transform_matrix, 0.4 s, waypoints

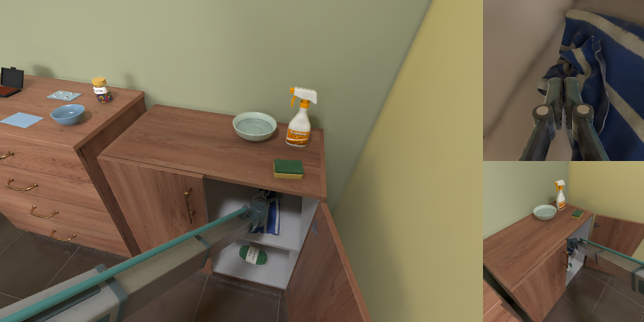R 962 -359 487, 90 1 -44, -35 -61 -71, 2. Base. Camera 180 -399 1360, 74 14 -65, 22 -98 3
matrix: 0.277 -0.347 0.896 0.962 -0.792 -0.610 0.008 -0.359 0.544 -0.712 -0.444 0.487; gripper: 0.002
base: 0.000 0.000 0.000

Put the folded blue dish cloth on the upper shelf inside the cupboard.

matrix: 0.119 -0.396 0.911 0.960 -0.958 -0.286 0.001 -0.366 0.260 -0.873 -0.413 0.484; gripper: 0.000
